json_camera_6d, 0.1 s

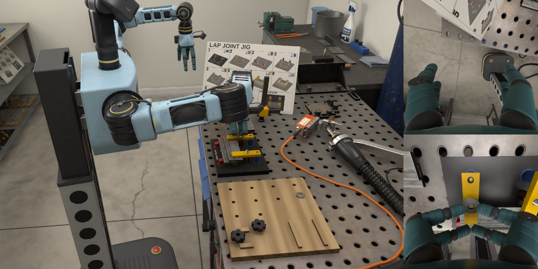R 129 2 1346, -3 85 53, 9 53 -84, 15, tips 19 -15 109, 19 16 109, -19 8 106, -19 -8 105. L -68 -320 1597, 1 85 53, 27 50 -82, 112, tips 19 66 131, 19 -66 131, -19 -66 131, -19 66 131. Base. Camera 777, -1 -85 -53
{"right": {"position": [0.129, 0.002, 1.346], "rotation": [0.995, -0.022, 0.095, 0.093, 0.528, -0.844], "gripper": 0.015, "thumb": [0.019, -0.015, 0.109], "index": [0.019, 0.016, 0.109], "middle": [-0.019, 0.008, 0.106], "ring": [-0.019, -0.008, 0.105]}, "left": {"position": [-0.068, -0.320, 1.597], "rotation": [0.963, -0.150, 0.225, 0.270, 0.504, -0.821], "gripper": 0.112, "thumb": [0.019, 0.066, 0.131], "index": [0.019, -0.066, 0.131], "middle": [-0.019, -0.066, 0.131], "ring": [-0.019, 0.066, 0.131]}, "base": [0.000, 0.000, 0.000]}

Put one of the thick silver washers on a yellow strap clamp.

{"right": {"position": [0.128, 0.010, 1.351], "rotation": [0.995, -0.023, 0.095, 0.093, 0.527, -0.845], "gripper": 0.000, "thumb": [0.019, -0.011, 0.106], "index": [0.019, 0.008, 0.104], "middle": [-0.019, 0.009, 0.106], "ring": [-0.019, -0.008, 0.105]}, "left": {"position": [-0.068, -0.320, 1.597], "rotation": [0.963, -0.151, 0.224, 0.270, 0.504, -0.820], "gripper": 0.112, "thumb": [0.019, 0.066, 0.131], "index": [0.019, -0.066, 0.131], "middle": [-0.019, -0.066, 0.131], "ring": [-0.019, 0.066, 0.131]}, "base": [0.000, 0.000, 0.000]}
